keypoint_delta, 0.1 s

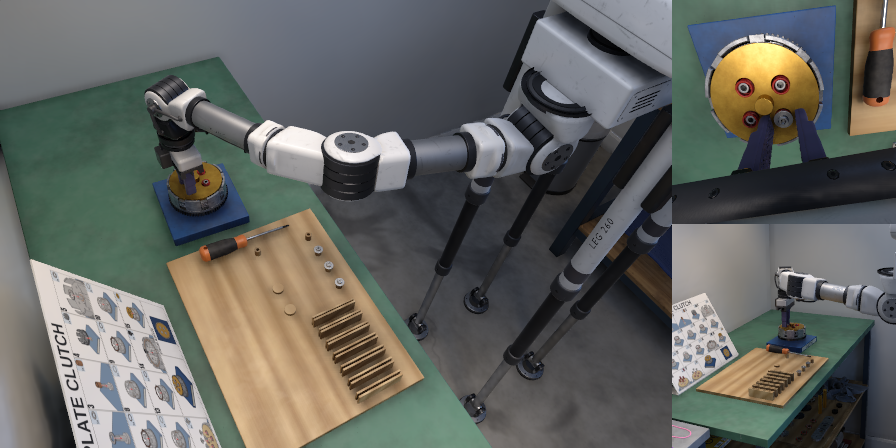R -260 829 753, -1 100 0, 55 0 -83, 26. Base. Camera 933, 5 78 62, 100 -7 0

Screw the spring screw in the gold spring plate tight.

R501500498478501487522501514 B500500500
